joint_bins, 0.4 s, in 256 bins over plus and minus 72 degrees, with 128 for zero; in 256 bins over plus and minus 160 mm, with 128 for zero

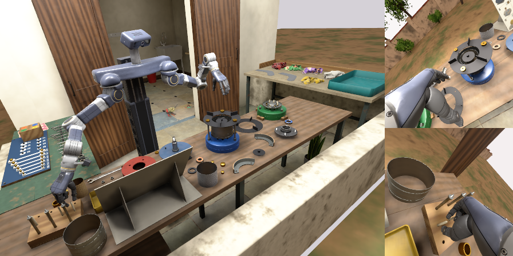R joints 71 72 -77 60 40 -67 52, 520 -629 98, 0 0 -100, 51 -86 0, 10, tips 16 29 125, 15 64 126, 6 44 74, -10 40 66, -22 39 60. L joints 90 72 -45 110 82 -101 3, 371 410 293, 0 0 -100, -100 9 0, 96, tips 15 12 123, 21 -106 124, 4 -106 125, -13 -107 122, -28 -104 102. Torso joints 566. Base. Camera 1437 -553 782, -74 49 -47, 59 80 -9

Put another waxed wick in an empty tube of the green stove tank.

128 127 128 127 127 130 128 28 128 128 128 128 128 128 128 128 128 128 128 128 128 128 128 128 128 128 128 128 128 128 255 128 128 128 128 128 128 128 128 128 128 128 128 128 128 128 128 128 128 128
